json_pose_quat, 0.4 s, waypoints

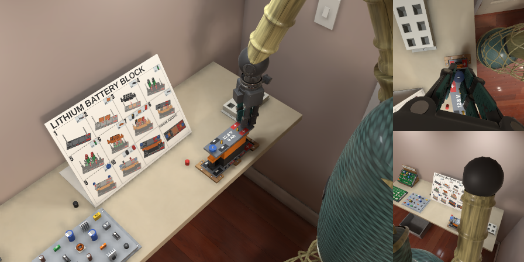R 492 -233 977, 0 0 -100, -73 68 0, 20. Camera 238 683 1964, 28 -60 -75, -91 -42 0
{"arm": {"position": [0.492, -0.233, 0.977], "rotation": [0.002, -0.399, 0.917, 0.001], "gripper": 0.020}}

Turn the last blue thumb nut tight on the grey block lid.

{"arm": {"position": [0.492, -0.234, 0.976], "rotation": [0.001, -0.062, 0.998, -0.002], "gripper": 0.011}}
